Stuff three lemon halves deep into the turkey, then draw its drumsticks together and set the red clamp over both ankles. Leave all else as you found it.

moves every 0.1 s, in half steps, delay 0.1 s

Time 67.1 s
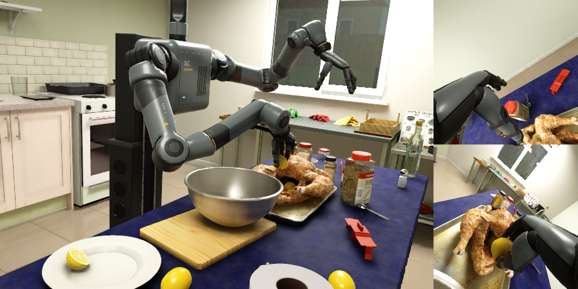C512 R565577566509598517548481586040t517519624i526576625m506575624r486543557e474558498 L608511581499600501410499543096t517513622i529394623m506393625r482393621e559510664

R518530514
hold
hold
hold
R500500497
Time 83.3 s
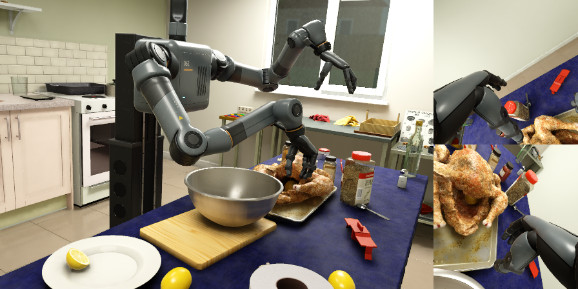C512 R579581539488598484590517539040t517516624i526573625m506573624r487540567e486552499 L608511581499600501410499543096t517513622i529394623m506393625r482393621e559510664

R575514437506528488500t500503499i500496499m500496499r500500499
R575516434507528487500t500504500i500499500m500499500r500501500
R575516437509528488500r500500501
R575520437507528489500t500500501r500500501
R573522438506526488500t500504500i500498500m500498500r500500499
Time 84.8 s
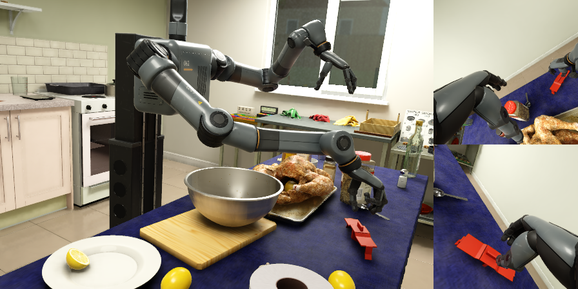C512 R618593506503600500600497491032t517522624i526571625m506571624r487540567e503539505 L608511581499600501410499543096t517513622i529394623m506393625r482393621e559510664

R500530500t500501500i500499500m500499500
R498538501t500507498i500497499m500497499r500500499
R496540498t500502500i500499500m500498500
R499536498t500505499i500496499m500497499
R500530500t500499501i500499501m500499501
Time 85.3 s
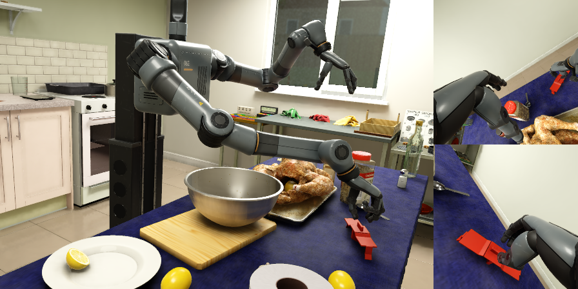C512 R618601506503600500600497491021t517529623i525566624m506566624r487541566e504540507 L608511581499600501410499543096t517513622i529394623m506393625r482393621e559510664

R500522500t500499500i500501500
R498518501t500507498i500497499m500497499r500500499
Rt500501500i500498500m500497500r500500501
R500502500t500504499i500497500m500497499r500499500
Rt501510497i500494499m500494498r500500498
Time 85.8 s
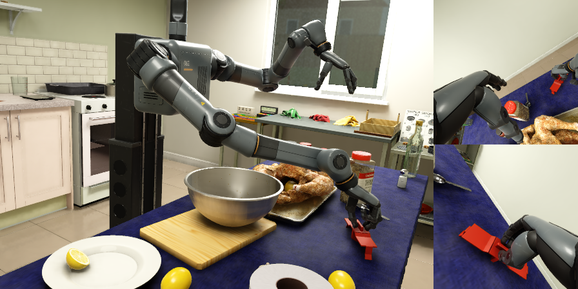C512 R618606507503600500600496491015t517532622i525563624m506563624r487540566e505540510 L608511581499600501410499543096t517513622i529394623m506393625r482393621e559510664

Rt501514496i499493498m500493497r500500497
Rt502516495i499492497m500492497r500500497
Rt502513495i499493497m500493497r500500497
Rt502513495i499492497m500492497r500500497
Rr500500497
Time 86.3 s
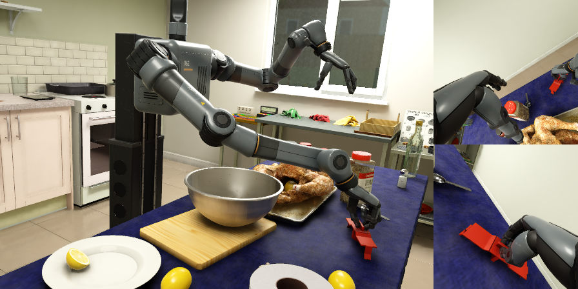C512 R618606506503600500600497491003t518540621i525559623m506559623r487540562e505540510 L608511581499600501410499543096t517513622i529394623m506393625r482393621e559510664

Rt501514495i499491497m500492497r500500497
Rm500492497
Rr500501498
hold
R500490500
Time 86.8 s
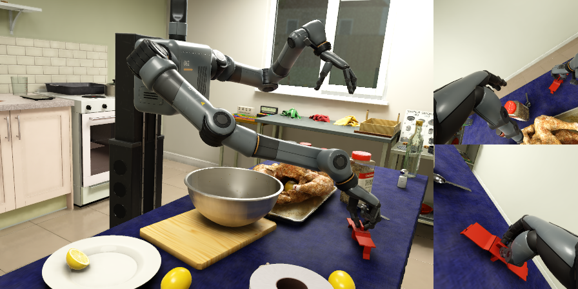C512 R618606506503600500600496491002t517539621i525559623m506558623r487541558e505540510 L608511581499600501410499543096t517513622i529394623m506393625r482393621e559510664

R500476500t502515494i499490497m500491496r500501499
R498458501500498500500
R494446505500496500500
R488440514499490498500
R481438525499484498500
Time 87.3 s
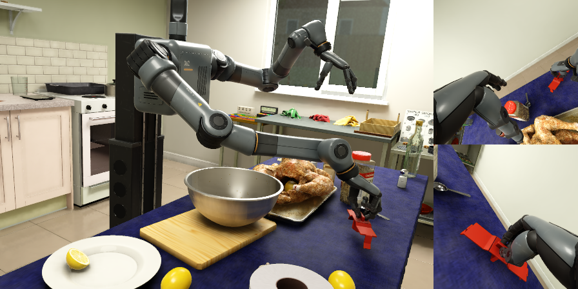C512 R617595508504600499600496495002t518539621i525559624m506558623r487542557e502541504 L608511580499600501410499543096t517513622i529394623m506393625r482393621e559510664

R471438538497476500500
R461440548496470498500
R454448555496466498500e469510466
R451456561496464498500
R449468568496462498500
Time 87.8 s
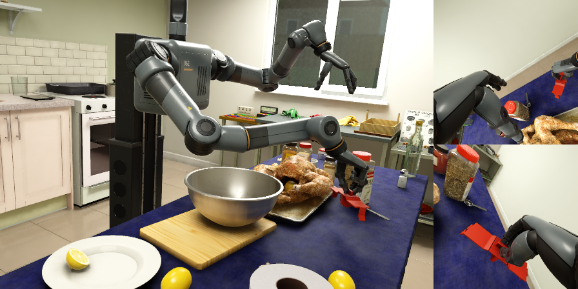C512 R607581520507600497597494522002t518539621i525559624m506558623r487542557e494545496 L608511580499600501410499543096t517513622i529394623m506393625r482393621e559510664

R447480572497462500500
R444490571497464500500
R441496574498464497500
R441498574498462497500
R442500575497462500500
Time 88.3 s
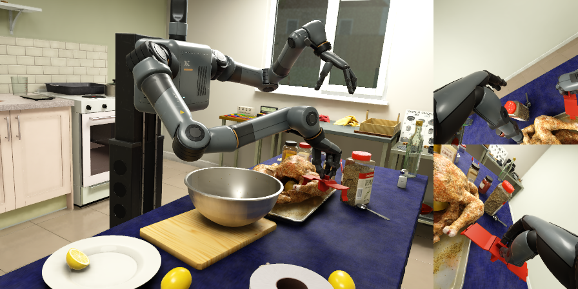C512 R593578538511599496586492550002t518539621i525559624m506558623r487542557e488548494 L608511581499600501410499543096t517513622i529394623m506393625r482393621e559510664

R444504574496464498500
R444508574496464498500
R442506572496464498500
R442506572496464498500
R444508571497464500500
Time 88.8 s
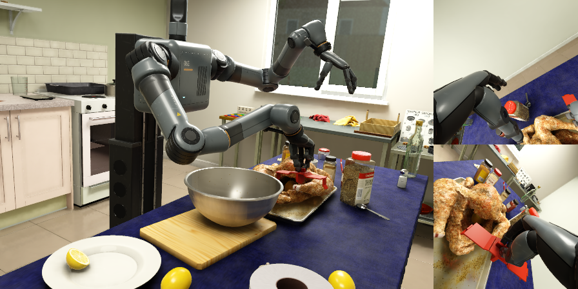C512 R578579557515599496564493576002t518539621i525559624m506558623r487542557e484550493 L608511581499600501410499543096t517513622i529394623m506393625r482393621e559510664

R445506570497466500500
R451504561498470497500
R460504549499476498500
R474502532500484500500
R490500513500492500500
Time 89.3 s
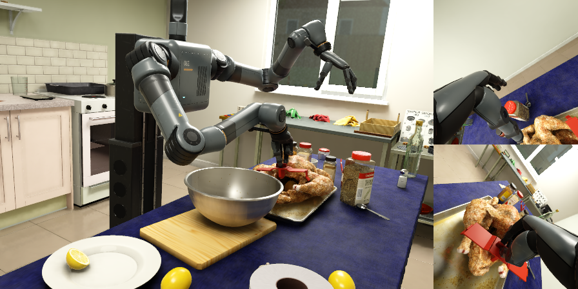C512 R565580573517599498541495591002t518539621i525559624m506558623r487542557e483551494 L608511581499600501410499543096t517513622i529394623m506393625r482393621e559510664

R498500501
hold
hold
R503504500
R504514502498502501500
R506522501
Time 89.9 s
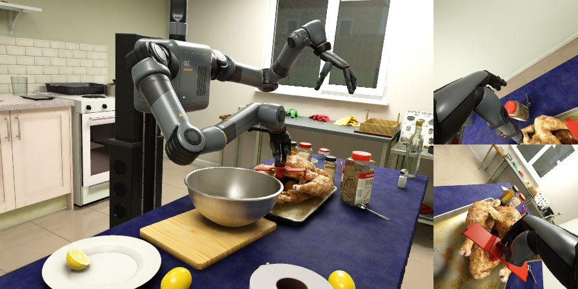C512 R565581574517598498540494592002t518539621i525559624m506558623r487542557e484551494 L608511581499600501410499543096t517513622i529394623m506393625r482393621e559510664

R506524501498500501500
R504524502t501516494r500501499
R503522500
R503520498
R503520498
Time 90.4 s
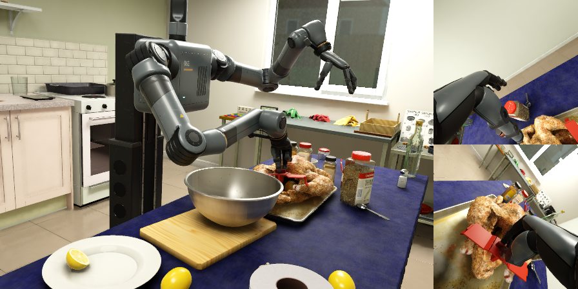C512 R566588574516599497540496592002t517539622i525559624m506558623r486543556e484552496 L608511581499600501410499543096t517513622i529394623m506393625r482393621e559510664

R502520499
R502520499
R502516499
R502514499
R501510502
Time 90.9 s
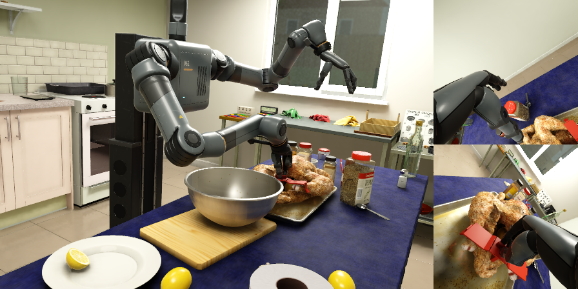C512 R567592574516599497540496592002t517539622i525559624m506558623r486543556e483553496 L608511580499600501410499543096t517513622i529394623m506393625r482393621e559510664

R500508500
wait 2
Rt501511496i500493498m500494498
R500506500t500503499i500498499m500498499
Rt500499500i500501500m500501500
R500502500t500499500i500501500m500501500
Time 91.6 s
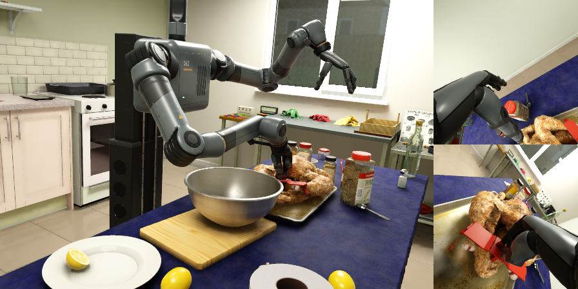C512 R567592574517599497540496592005t517538622i525560624m506559624r486543556e483553497 L608511580499600501410499543096t517513622i529394623m506393625r482393621e559510664

R500498500t500498500i500502500m500502500
R498490501t500498500i500503500m500503500
R496480498t500492501i501507500m500506500r500499502
R492468496t500495501i500503500m500503500r500498504
R486458488t500490501i501507500m500508500r500498506
R481448482t500486501i501511501m500512501r500498506
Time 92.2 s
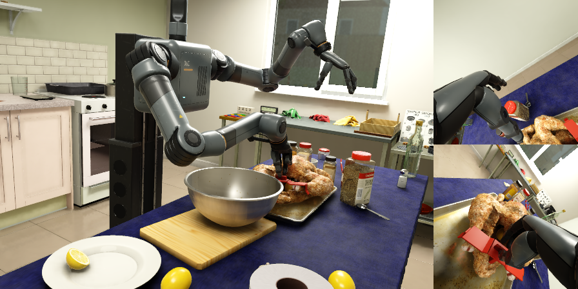C512 R565587574517599497540496592017t517531623i525565624m506564624r487541559e483552494 L608511581499600501410499543096t517513622i529394623m506393625r482393621e559510664

R476440473t500486501i501511501m500512501r500499505
R472436471r500500504
R476442473
R481454479
R489474489r500500501
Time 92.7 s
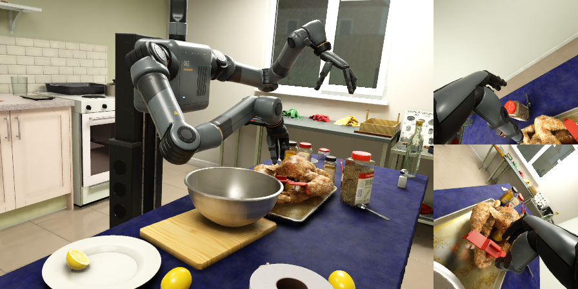C512 R559572567517599497540496592044t517516624i526577625m506577625r487540566e480548487 L608511580499600501410499543096t517513622i529394623m506393625r482393621e559510664

hold
hold
hold
hold
hold
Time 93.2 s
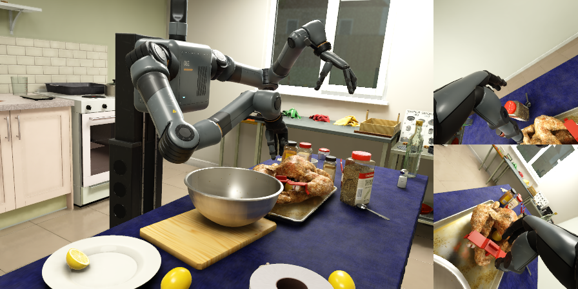C512 R558570566516599497540496592044t517516624i526577625m506577625r487540567e480548487 L608511581499600501410499543096t517513622i529394623m506393625r482393621e559510664

hold
hold
hold
hold
hold
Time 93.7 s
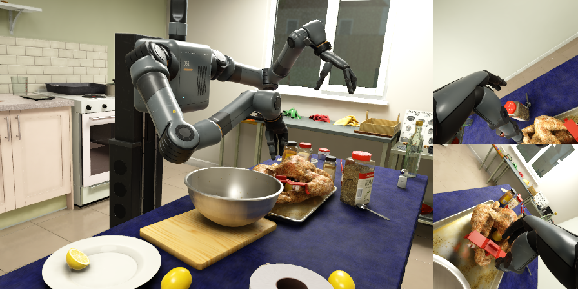C512 R558570566516599497540496592044t517516624i526577625m506577625r487540567e480548487 L608511580499600501410499543096t517513622i529394623m506393625r482393621e559510664

done
